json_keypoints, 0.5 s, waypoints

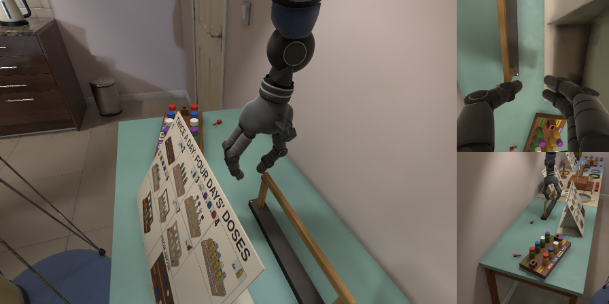R 633 -418 193, -13 6 -99, -93 35 14, 40, tips 0 -32 176, 15 30 178, -15 30 178. Camera 337 -680 543, 51 59 -62, 79 -62 6
{"arm": {"points": [648.3, -425.8, 311.4, 660.8, -428.8, 188.4, 605.4, -408.0, 196.8], "thumb": [0.0, -32.0, 176.4], "index": [15.2, 30.2, 177.8], "middle": [-15.2, 30.4, 178.2]}}

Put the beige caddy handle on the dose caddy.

{"arm": {"points": [654.0, -570.8, 314.6, 661.7, -572.1, 191.2, 606.1, -553.9, 202.0], "thumb": [0.0, -31.6, 176.4], "index": [15.2, 30.7, 177.7], "middle": [-15.2, 30.3, 177.6]}}
